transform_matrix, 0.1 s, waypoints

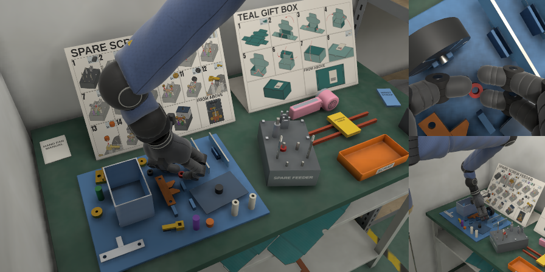R 754 -198 16, 6 -37 -93, -83 -53 16, 7, tips 0 -17 159, 15 10 159, -15 15 160. Base. Camera 268 198 734, 52 -51 -69, -69 -72 0
matrix: 0.551 -0.833 0.056 0.754 -0.764 -0.530 -0.367 -0.198 0.335 0.160 -0.928 0.016; gripper: 0.007; thumb: 0.000 -0.017 0.159; index: 0.015 0.010 0.159; middle: -0.015 0.015 0.160
base: 0.000 0.000 0.000

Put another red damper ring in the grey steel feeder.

matrix: 0.550 -0.833 0.056 0.754 -0.764 -0.529 -0.368 -0.198 0.336 0.160 -0.928 0.016; gripper: 0.004; thumb: 0.000 -0.015 0.157; middle: -0.015 0.013 0.160
